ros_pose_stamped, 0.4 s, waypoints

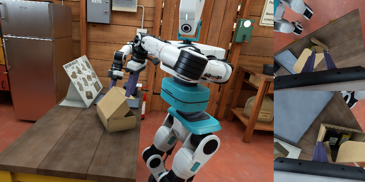R 419 -208 95, 25 25 -94, -16 96 21, 0. L 385 47 218, 12 -16 -98, 68 73 -3, 35. Base. Camera 681 859 541, -36 -87 -34, -93 35 8
right_pose: {position: {x: 0.4192, y: -0.2085, z: 0.0954}, orientation: {x: -0.067, y: 0.981, z: 0.117, w: 0.136}}
right_gripper: {position: 0.0000}
left_pose: {position: {x: 0.3853, y: 0.0469, z: 0.2183}, orientation: {x: 0.363, y: 0.926, z: -0.052, w: 0.085}}
left_gripper: {position: 0.0345}
base: {forward: 0.0000, left: 0.0000, turn_left: 0.000}

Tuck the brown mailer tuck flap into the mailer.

right_pose: {position: {x: 0.4184, y: -0.2066, z: 0.0790}, orientation: {x: -0.067, y: 0.981, z: 0.117, w: 0.136}}
right_gripper: {position: 0.0003}
left_pose: {position: {x: 0.4024, y: -0.0216, z: 0.2206}, orientation: {x: 0.565, y: 0.823, z: -0.031, w: 0.047}}
left_gripper: {position: 0.0920}
base: {forward: -0.0001, left: 0.0000, turn_left: 0.000}
